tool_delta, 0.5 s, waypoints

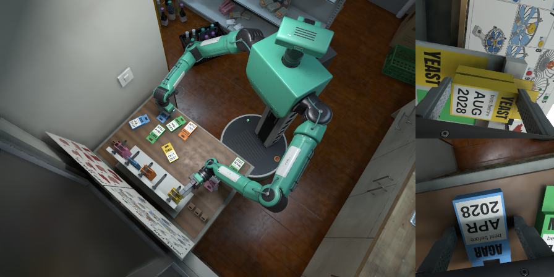R -238 1410 725, 0 100 0, 78 0 -63, 76. L -111 1274 199, -74 1 -68, -1 -100 0, 84. Base. Camera 1441, 1 93 36, 100 -1 0

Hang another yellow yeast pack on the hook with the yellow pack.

R501500504500499500477 L500498501500500501514 B500501500
